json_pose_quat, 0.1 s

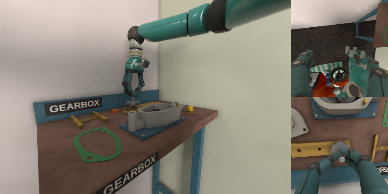R 608 -293 81, -2 7 -100, -16 98 8, 4, tips 0 -10 145, 12 9 146, -12 13 146. L 366 328 344, 0 0 -100, 0 -100 0, 126, tips 0 75 145, 12 -74 147, -12 -74 147. Base. Head -34 10. Camera 170 -53 147, 81 -56 -17, -57 -82 0
{"right": {"position": [0.608, -0.293, 0.081], "rotation": [0.006, 0.081, -0.996, -0.038], "gripper": 0.004, "thumb": [0.000, -0.010, 0.145], "index": [0.012, 0.009, 0.146], "middle": [-0.012, 0.013, 0.146]}, "left": {"position": [0.366, 0.328, 0.344], "rotation": [0.000, 1.000, 0.000, 0.000], "gripper": 0.126, "thumb": [0.000, 0.075, 0.145], "index": [0.012, -0.074, 0.147], "middle": [-0.012, -0.074, 0.147]}, "base": [0.000, 0.000, 0.000], "head": [-0.601, 0.166]}

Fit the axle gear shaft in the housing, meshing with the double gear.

{"right": {"position": [0.608, -0.292, 0.082], "rotation": [0.007, 0.081, -0.996, -0.038], "gripper": 0.000, "thumb": [0.000, 0.000, 0.141], "index": [0.012, 0.003, 0.143], "middle": [-0.012, 0.004, 0.143]}, "left": {"position": [0.366, 0.328, 0.345]}}
